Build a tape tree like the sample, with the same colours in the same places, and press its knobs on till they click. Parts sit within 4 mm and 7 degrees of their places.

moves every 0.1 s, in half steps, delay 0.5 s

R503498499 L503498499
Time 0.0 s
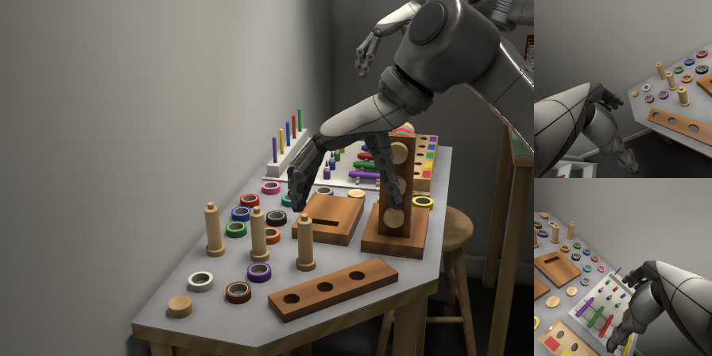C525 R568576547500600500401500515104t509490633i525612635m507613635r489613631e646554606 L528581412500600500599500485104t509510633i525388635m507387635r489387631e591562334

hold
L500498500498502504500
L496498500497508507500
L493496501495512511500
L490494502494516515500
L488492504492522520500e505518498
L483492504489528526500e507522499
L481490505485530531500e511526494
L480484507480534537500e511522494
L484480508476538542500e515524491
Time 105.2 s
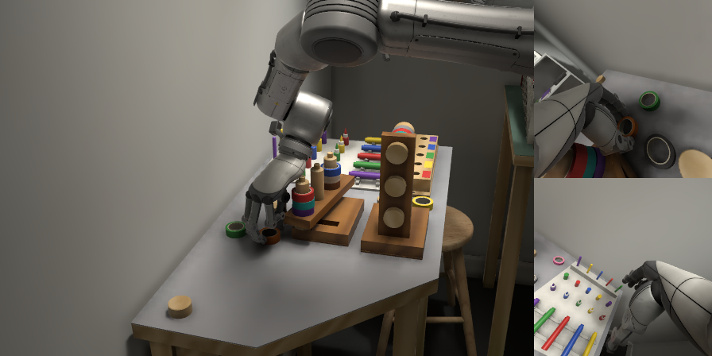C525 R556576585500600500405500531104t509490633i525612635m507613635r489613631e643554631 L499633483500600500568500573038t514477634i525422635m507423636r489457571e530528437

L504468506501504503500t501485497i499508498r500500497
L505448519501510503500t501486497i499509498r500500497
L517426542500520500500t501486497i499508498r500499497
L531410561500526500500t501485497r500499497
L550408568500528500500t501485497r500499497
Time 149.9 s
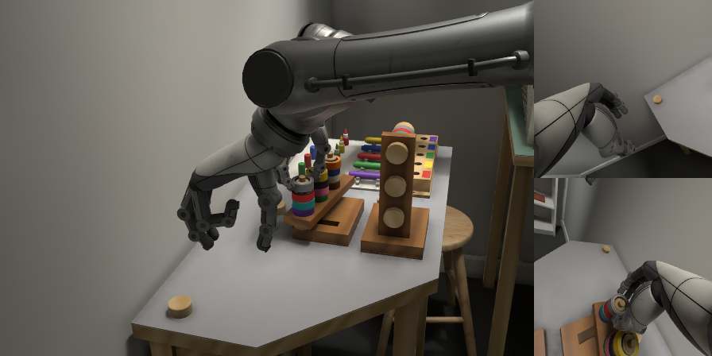C525 R515606484501600499407500463039t514522634i525578636m507577635r489547560e575577571 L492585397500600500597500477052t513484634i526415636m507415636r489457571e586516342

R475566570502538501500r500500503e519534517
R491580574501542503500e526546520
R499582571501544503500e527546518
R504566554502536501500e520536508
R504542532502524501500
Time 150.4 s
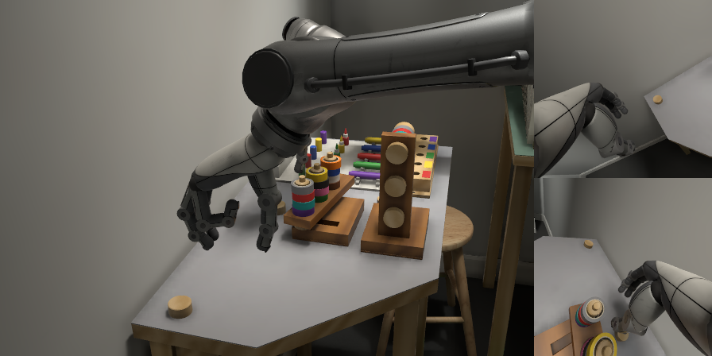C525 R507606492501600499403501474049t513518634i525583636m507582635r489544568e575575572 L492585397500600500597500477052t513484634i526415636m507415636r489457571e586516342

R504520517502512501500
R503508508
R502500505500502500500
hold
hold
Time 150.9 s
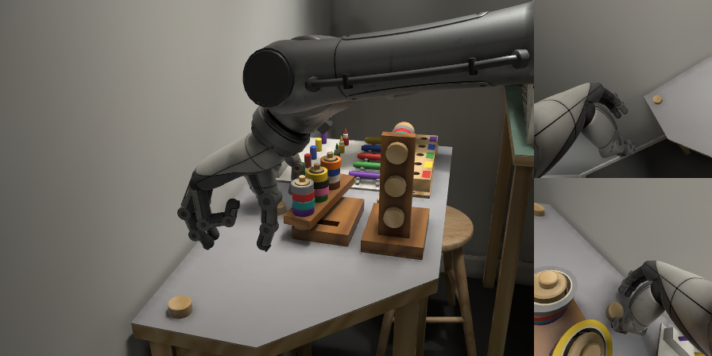C525 R503624509500600499400500509049t513518634i525583636m507583635r489544571e581585577 L492585397500600500597500477052t513484634i526415636m507415636r489457571e586516342

hold
R502512501t501503500i500496500m500497500
R502526501501498503500t501507500i500493500m500494500
R502532501t502510500i500490500m500491500
R504528502t502511500i500490500m500490500
R504516502t502510501i500495500m500490501
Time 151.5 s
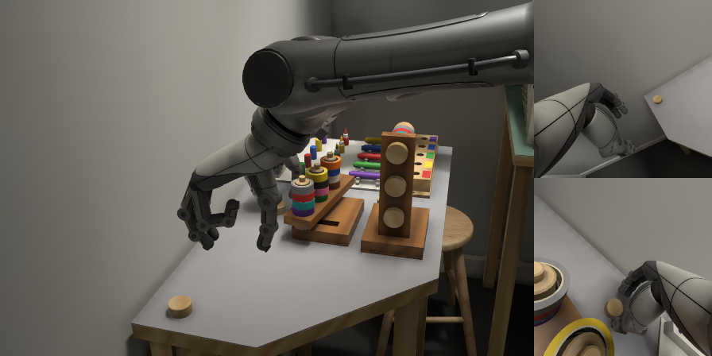C525 R503627511500600500401500515049t513518634i525583636m507583635r489544571e582586577 L492585397500600500597500477052t513484634i526415636m507415636r489457571e586516342

Rt500501499i500498499m500501500
R502500501t500508497i499495498m500500498r500500498
Rt501514496i499492498m499497497r500500497
R502494501t501514496m499495498r500500497
R502488501t501515497i499491498m500494499r500500497
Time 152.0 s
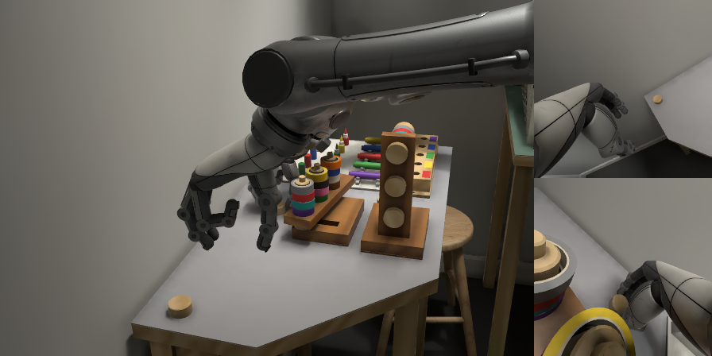C525 R503634511499600500401499514032t514526634i526574636m507573635r489544571e583589577 L492585397500600500597500477052t513484634i526415636m507415636r489457571e586516342

R502470494t501514497i499490498r500500497
R504450486t501514497r500500497e485482489
R505424472t501514497r500501497e476472479
R509408456t501515497r500501497
R514400445t501515497r500501497
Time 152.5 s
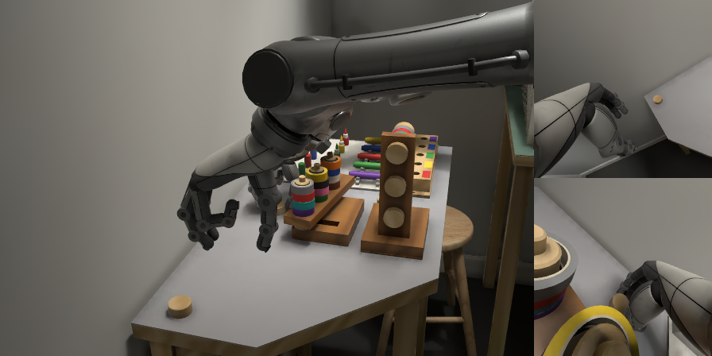C525 R503634511499600500401499514030t515527634i526574636m506573634r489544568e583589577 L492585397500600500597500477052t513484634i526415636m507415636r489457571e586516342

R521404444t501515496
R528418449t501515496r500501498e468440472
R533434451t501515496e472440473
R540454445t501515496r499502499e475440472
R545472439t501515497e477450467
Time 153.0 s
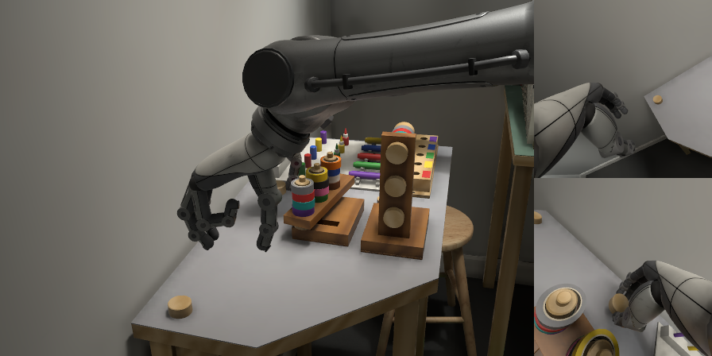C525 R504617504499600500401499514030t515527634i526574636m507573635r489545563e579583574 L492585397500600500597500477052t513484634i526415636m507415636r489457571e586516342

R538490451t501515497e484468472
R526500470t501515497e490486476
R512504488t501515496e496488494
R505504498t501515496e497486497
Rt501515496
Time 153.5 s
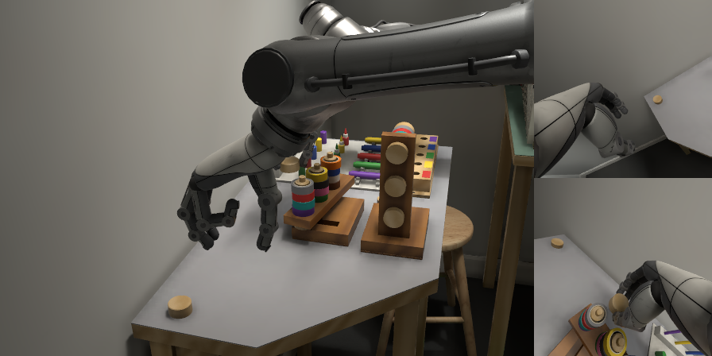C525 R512600490499600500401499514030t515527634i526574636m507573635r489547560e571568567 L492585397500600500597500477052t513484634i526415636m507415636r489457571e586515342

R504500502499500497500t501515496
Rt501515496
R502498501500500500500t501515496
Rt501515496
Rt501515496
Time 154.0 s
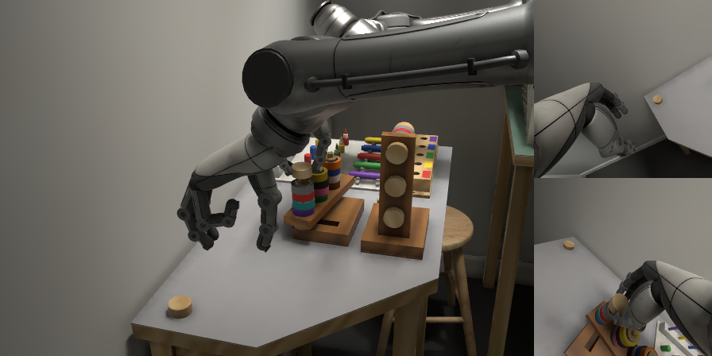C525 R516601484499600500401499514030t515527634i526574636m507573635r488547560e569561563 L492585397500600500597500477052t513484634i526415636m507415636r489457571e586515342

R503498503t501515496
R502498505497500503500t501515497
R503500508496500505500t501515497
R503504508t501515497
R503506503499500502500t501515496i498490497
R503510499t501515496
R503512499t501515496
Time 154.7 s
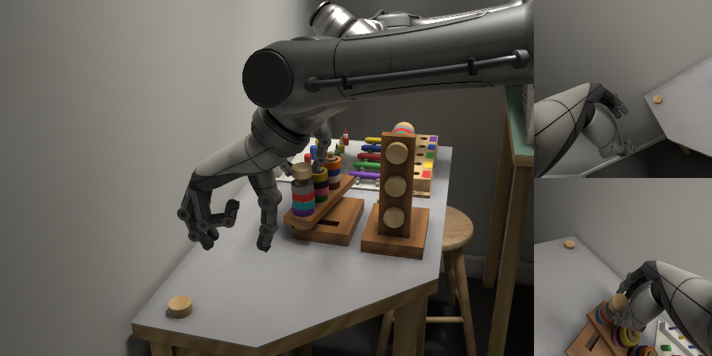C525 R516601483500600500401500514030t515527634i526574636m507573635r488547560e569561563 L492585397500600500597500477052t513484634i526415636m507415636r489457571e586515342

Rt501515496
R502508501t501515497
Rt501515497
Rt501515496
Rt501515496
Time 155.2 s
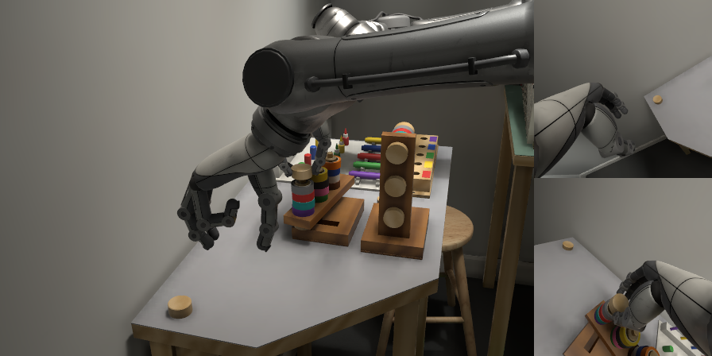C525 R516602485498600499401498514030t515527634i526573635m507573635r488547560e569563565 L492585397500600500597500477052t513484634i526415636m507415636r489457571e586515342

Rt501515496
Rt500508498i499495499m500497499
Rt500500501i500499500m500499500
Rt500499500i500501500m500501500
hold
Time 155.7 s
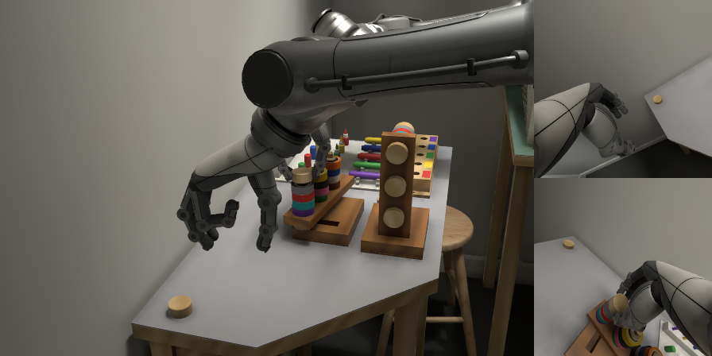C525 R516604484498600498401498514030t515527634i526573635m507573635r488547560e570563565 L492585397500600500597500477052t513484634i526415636m507415636r489457571e586515342

Rt500500499i500501500m500502500
Rt500499500i500501500
Rt500497500i500504500m500503500
Ri500503500
Rt500499500m500503500r500498504
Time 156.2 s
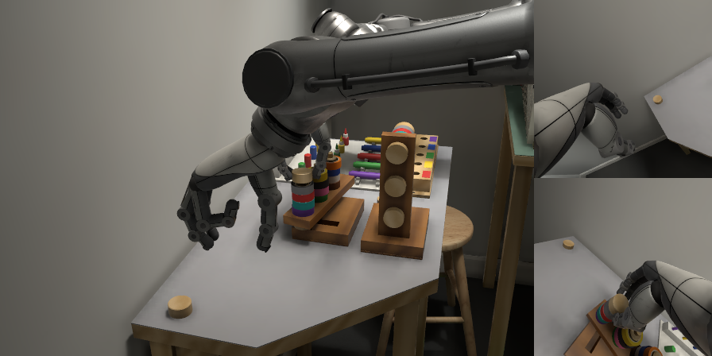C525 R516604484498600499401498514033t514525634i526575635m507573635r488547560e570563565 L492585397500600500597500477052t513484634i526415636m507415636r489457571e586515342

Rr501497507
R504492502r501497507
R504484502r500499506
R502476501r500500504
R500472500r500500503
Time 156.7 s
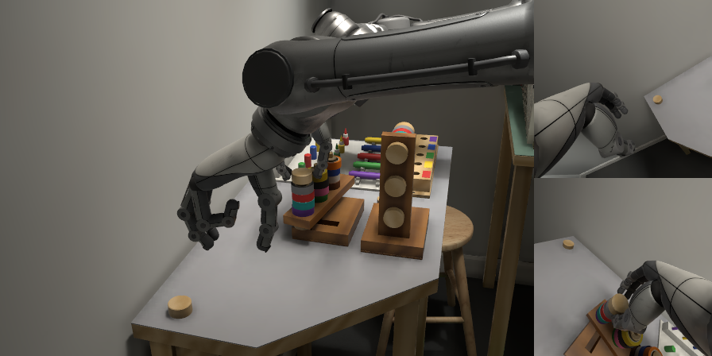C525 R516604484498600499401498514039t514522634i526578635m507577635r488547560e570563565 L492585397500600500597500477052t513484634i526415636m507415636r489457571e586515342

R489478500
R476488501501500498500
R469498502502500496500
R473504502
R482510501
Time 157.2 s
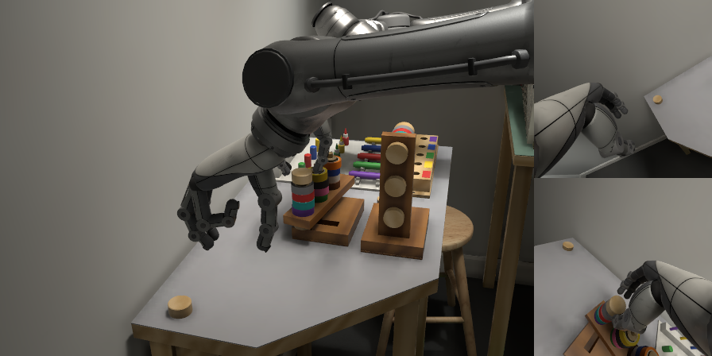C525 R516601484498600499401498514040t514522634i526578635m507578635r489544570e569562565 L492585397500600500597500477052t513484634i526415636m507415636r489457571e586515342

R493516501500500500500
R501520503e502518496
R503528503e503522499
R501530503t500501500e503522499
Rt500501501e503520499
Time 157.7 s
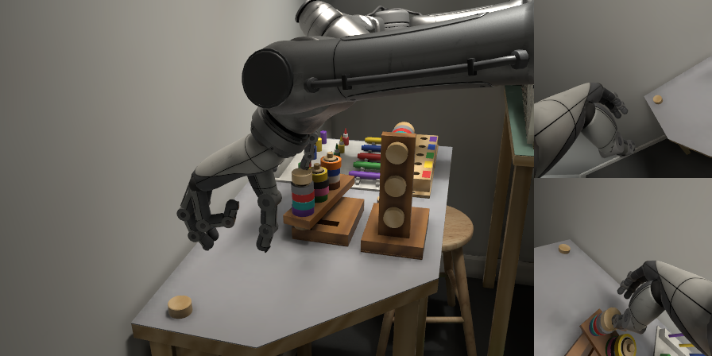C525 R509599484500600499401500514040t514522634i526578635m507578635r489544571e568559562 L492585397500600500597500477052t513484634i526415636m507415636r489457571e586515342

R498530504503500503500
hold
hold
R503516503t499496501i500505500m500505500
R502502505t499493501i500507500m500507500
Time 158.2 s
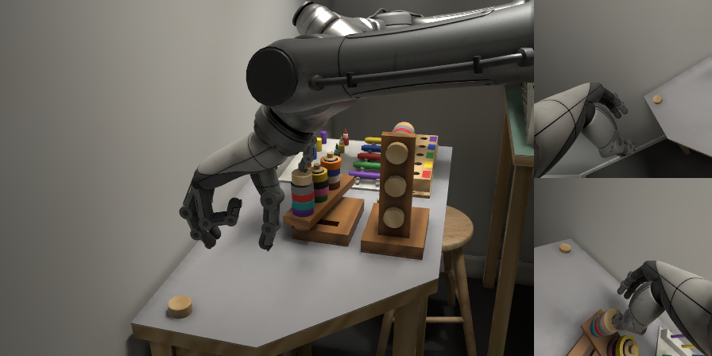C525 R509600484501600499401502514040t514523633i526578635m507578635r489544571e568561561 L493584397499600500597501477052t513484634i526415636m507415636r489457571e586516342

R508490508t499492501
R522480514t499492501
R552480530
R581488549t500501500e523508564
R605500561500498500500e532520574
R617506564500496500500
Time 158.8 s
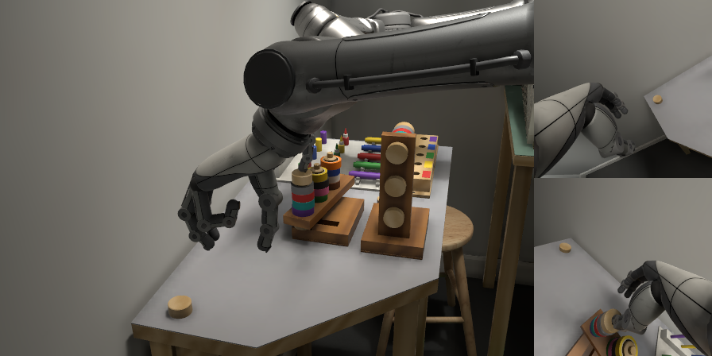C525 R509600484502600499401502514043t514522634i526581636m507581635r489544571e568560561 L492585397500600500597500477052t513484634i526415636m507415636r489457571e586516342

R622516561501496498500e540496581
R621530559e540490575
R608552553
R592574545
R573594537502502496500
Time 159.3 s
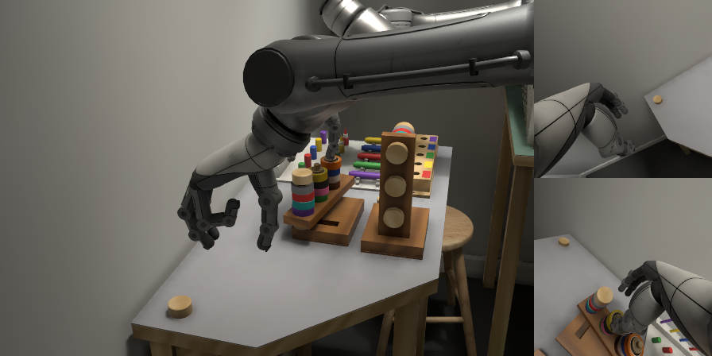C525 R523598493499600500401499513054t513515635i526585635m507585635r489544571e572561574 L492585397500600500597500477052t513484634i526415636m507415636r489457571e586516342

R558604528501504498500
R542586519e532558518
R529556514e526544511
R516528509501502498500e514524508
R508512506
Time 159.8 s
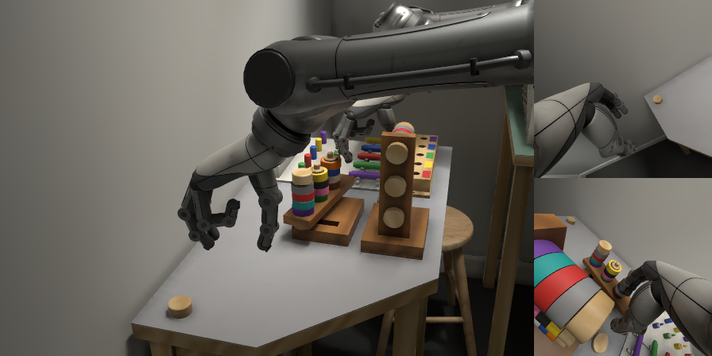C525 R551608507499600499401499511053t513516635i526585635m507585635r489544571e583564591 L492585397500600500597500477052t513484634i526415636m507415636r489457571e586516342

R504504502
hold
hold
hold
R504512502t501504500i500496500m500496500
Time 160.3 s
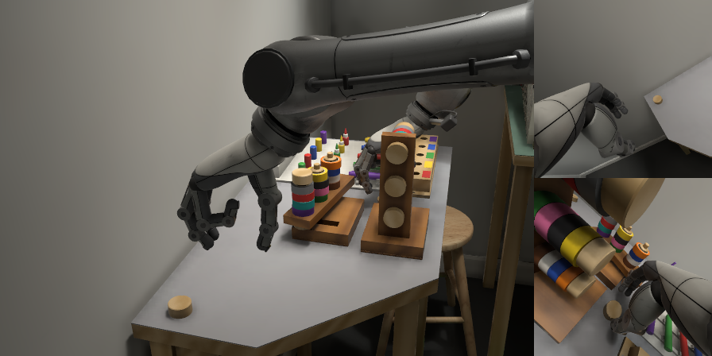C525 R560626512499600500401499513053t513516635i526585635m507585635r489544571e590576596 L492585397500600500597500477052t513484634i526415636m507415636r489457571e586516342

R504526502t501507500i500493500m500493500
R502532501499500502500t502510500i500490500m500490500
R502528501t502511500i500490500m500490500
R502518501t502511500i500489500m500490500
Rt500500499i500499500m500498500
Rt501506498i499498499m500498499r500500499
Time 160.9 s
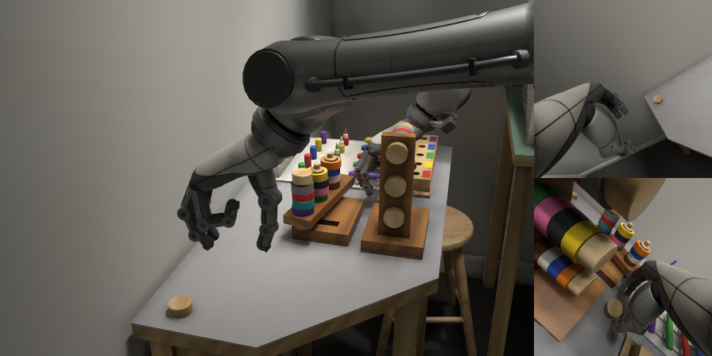C525 R560628512500600500401500514052t513517635i526584635m507584635r489544571e591577596 L492585397500600500597500477052t513484634i526415636m507415636r489457571e586516342

Rt501513496i498496498m499496497r500500497
R504494502t502518496i499493498m499494497
R502488501t501516496i499492498r500500497
R497472501t501516496m500493498r500500497
R491452501t501515496r500500497
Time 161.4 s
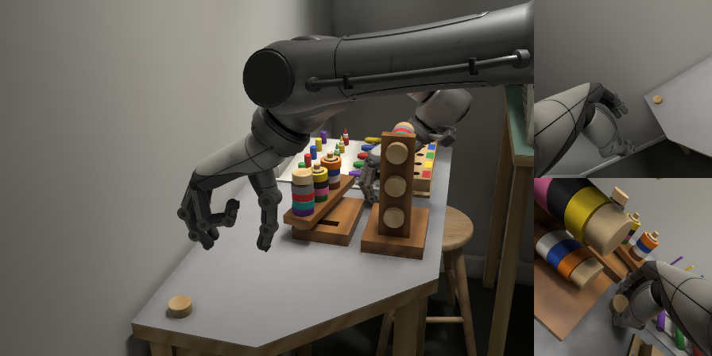C525 R560634512499600500401500514032t514525635i527573636m507573636r489544571e592580596 L492585397500600500597500477052t513484634i526415636m507415636r489457571e586516342

R477428499t501515496r500500497
R463408495500502500500t501515497r500501497e473448491
R453398493500500500500t501515497r500501497
R449398492t501515497r500501497
R445410492500498500500t501515496r500501498
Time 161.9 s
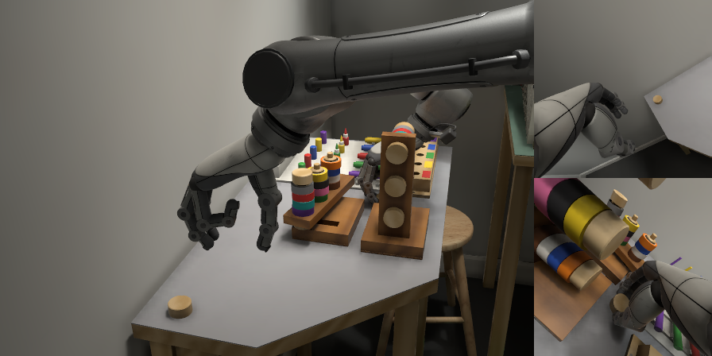C525 R560632512499600500401499514030t515528634i526574635m506573635r489544567e591579596 L492585397500600500597500477052t513484634i526415636m507415636r489457571e586516342

R440428494500498500500t500515496
R432454502t500515496r500502499
R428478507t500515496e492494488
R445498507t500515496e496506494
R467508506499502502500t500515496
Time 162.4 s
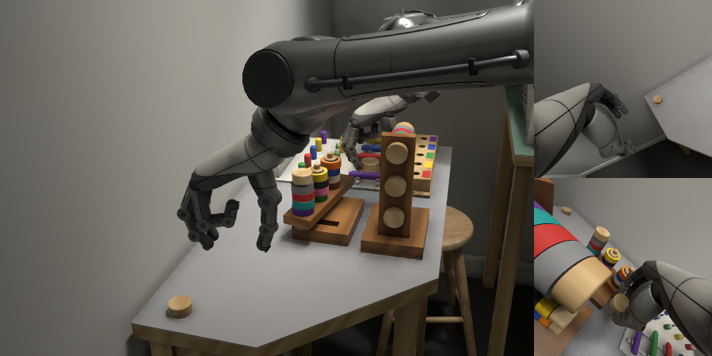C525 R551612511499600500401500514030t515527634i526574635m506573635r489545563e585564594 L492585397500600500597500477052t513484634i526415636m507415636r489457571e586516342

R486508503t500515496
R497506501t500515496
Rt500515496
Rt500515496
Rt500515496i498491498
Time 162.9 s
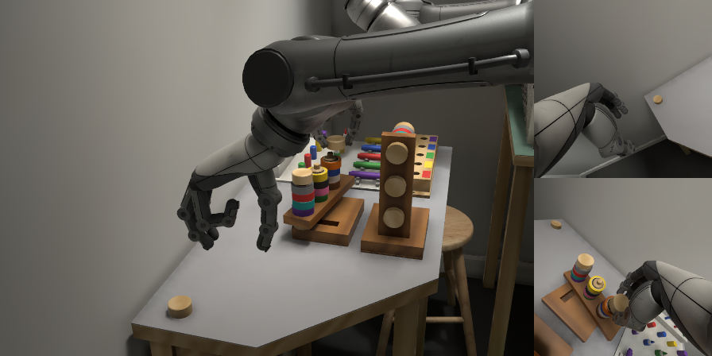C525 R534599510500600500401500513030t515528634i526574635m506573635r489547560e582557591 L492585397500600500597500477052t513484634i526415636m507415636r489457571e586515342

Rt500515496
Rt499515496
Rt499515496i499491498
Rt499515496
R504500502497500501500t499515496
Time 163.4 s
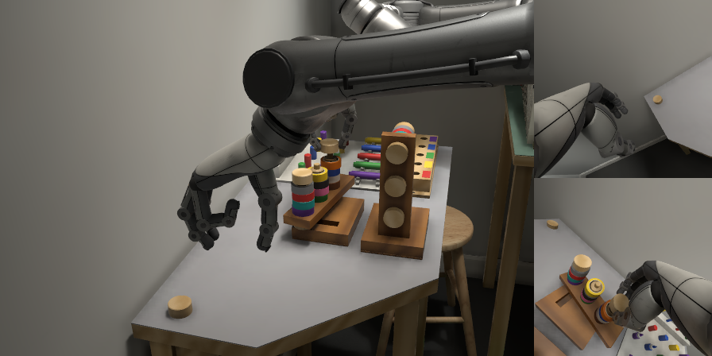C525 R531600511500600500401500514030t515528634i526574635m506573635r489547560e582558591 L492585397500600500597500477052t513484634i526415636m507415636r489457571e586516342

R506504502t499515496
R506506502t499515496
R504506502t499515496
R504510502t499515496
R504512502t499515496
R504510502t499515497
R502502501t499515497
Rt498515497
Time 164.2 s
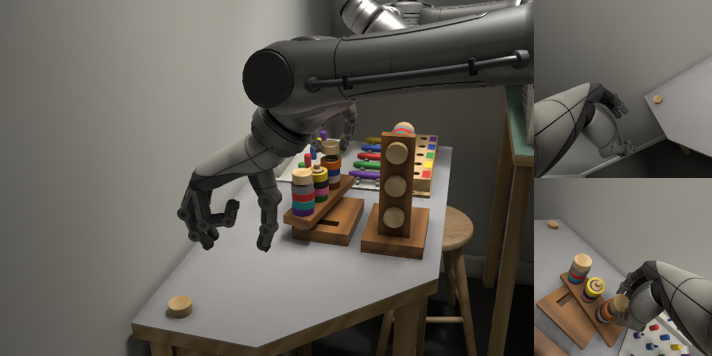C525 R531601511499600499401499514030t515527634i526574635m506573635r489547560e582559592 L492585397500600500597500477052t513484634i526415636m507415636r489457571e586516342

Rt498515496
Rt499511497i499494498m500495498
Rt500504499i500498499m500498499
Rt500499500i500501500m500501500
hold
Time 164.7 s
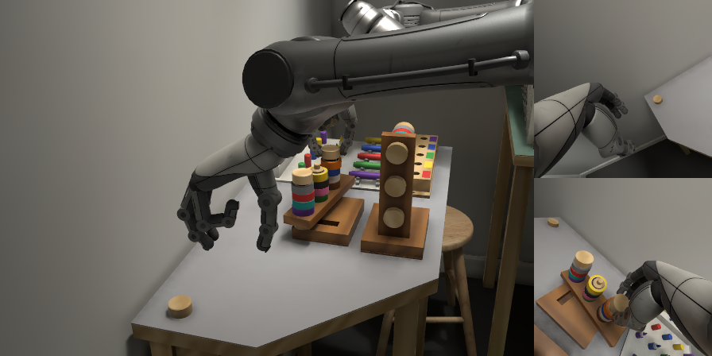C525 R531604511499600499401499514030t515527634i526574635m506573635r489547560e583560592 L492585397500600500597500477052t513484634i526415636m507415636r489457571e586516342

Ri500501500m500501500
Rt500499500i500501500m500501500
Rt500497500i500503500m500503500
Rt499496500i500504500m500504500
Ri500503500m500502500r500499502
Rt500499500i500501500r500497506
R504496502r500497507
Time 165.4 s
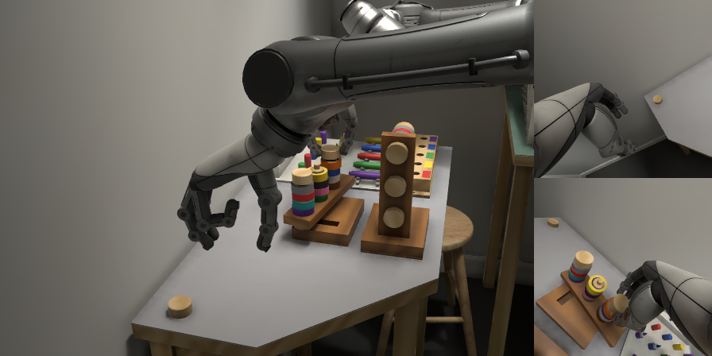C525 R531604511499600499401499514034t514526634i526575635m506575635r489547560e583560592 L492585397500600500597500477052t513484634i526415636m507415636r489457571e586516342

R504488502t500501500r500498507
R502478501r500499505
R499474502r500500503
R495476502
R484484502m500501500r500500501
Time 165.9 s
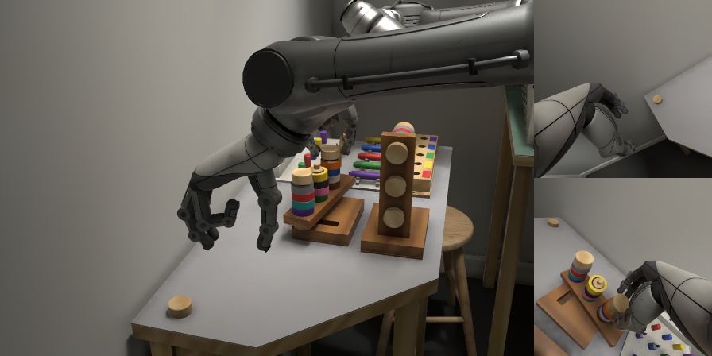C525 R531604511499600499401499514041t514522634i526579635m506578635r489545563e583560592 L492585397500600500597500477052t513484634i526415636m507415636r489457571e586516342

R472492504501500498500
R470500505503500499500
R475506503
R488514502
R499520502
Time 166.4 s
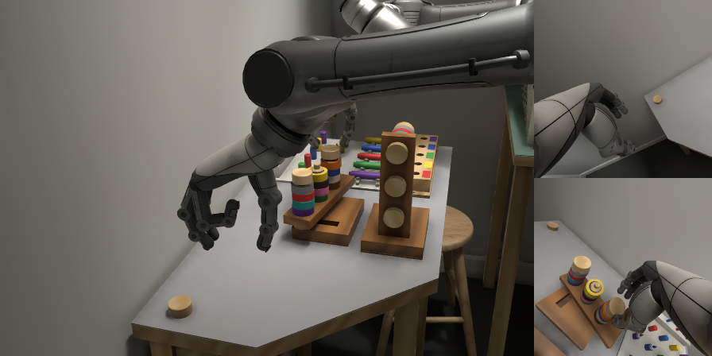C525 R531599511499600499401499514040t514523634i526579635m506578635r489543571e582557592 L492585397500600500597500477052t513484634i526415636m507415636r489457571e586516342

R503526503e503524499
R501532503
hold
R500530504
R500530504t500498501
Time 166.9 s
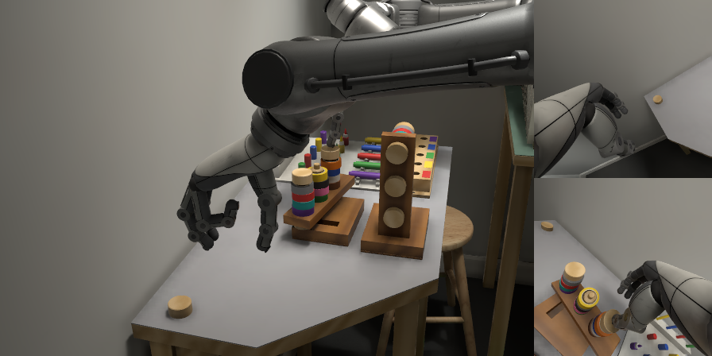C525 R524600511500600500401500514041t514523634i526579635m506579635r489543571e581556590 L492585397500600500597500477052t513484634i526415636m507415636r489457571e586516342

hold
R503528503t499495501i499502500m500503500 L498500504t500498500i500502500m500502500
R503516503t499493501i499504500m500504500 L489514515500494500500t500496499i499503499m500503499
R502502505t499493502 L477532529500490500500t500499500i500501500m500502500
R504490510t499492502i500502500 L464550546500484500500
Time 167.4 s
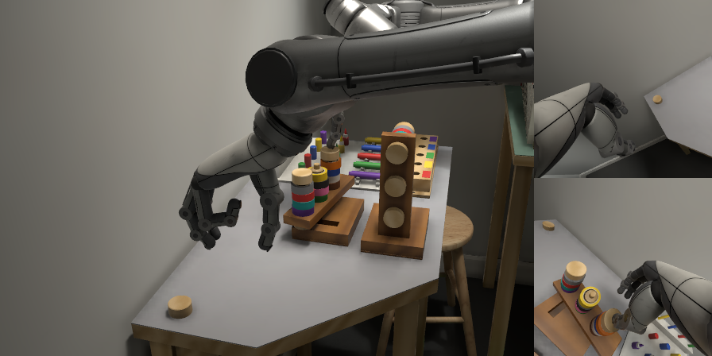C525 R524600511501600499401501514039t514524633i526579635m506579635r489543571e581558589 L493585397499600500597500477052t513484634i526415636m507415636r489457571e586515342

R511480520500502504500 L458562554500480500500t500501500i500499500
R524476547500504504500t500498500 L458570560500478500500
R536478576501508503500t500502499 L457574562499476502500
R545478601500512500500t501503499e563492574 L451578566499474502500e395504597
R548474613500514500500e577490582 L444584572499474502500e391520611
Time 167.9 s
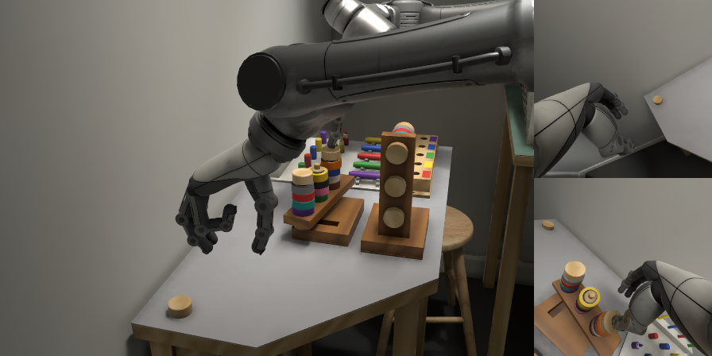C525 R524600511502600500401502514046t514520634i525583635m506583635r489543571e581558589 L490588400500600500598500481047t513481634i525418635m507417635r489457571e582514345

R550474620500514500500e587484582 L441588573499474502500e399536614
R552474621501514498500t500501500e595480579 L445586570501474503500e411548610
R552474619501514498500 L458564554501480503500
R552472619501514498500 L475540535499486502500
R551474617500514500500 L489520517499492502500
